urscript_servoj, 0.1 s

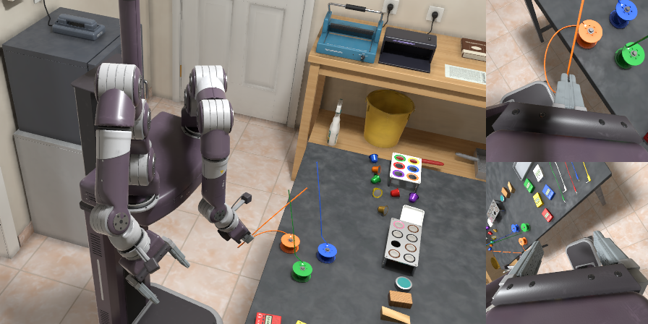R joints 64 10 10 125 44 47 102, 288 -398 1107, 43 27 -86, -24 -88 -40, 94. L joints -56 43 38 96 -62 39 -7, 310 35 872, 32 51 -80, 83 -55 -2, 2. Torso joints 787. Base. Camera 722 -1111 2082, -29 74 -60, 90 42 8
servoj([1.1164, 0.1757, 0.1828, 2.1818, 0.7668, 0.8227, 1.7730]) # right
rq_move(0) # right
servoj([-0.9802, 0.7454, 0.6656, 1.6699, -1.0794, 0.6753, -0.1234]) # left
rq_move(250) # left
set_torso([0.787])
set_base([0.000, 0.000, 0.0000])

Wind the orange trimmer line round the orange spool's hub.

servoj([1.1168, 0.1765, 0.1827, 2.1810, 0.7662, 0.8236, 1.7731]) # right
servoj([-0.9252, 0.7130, 0.8117, 1.5815, -1.4063, 0.6963, 0.1758]) # left
rq_move(241) # left
set_base([0.000, 0.000, -0.0006])
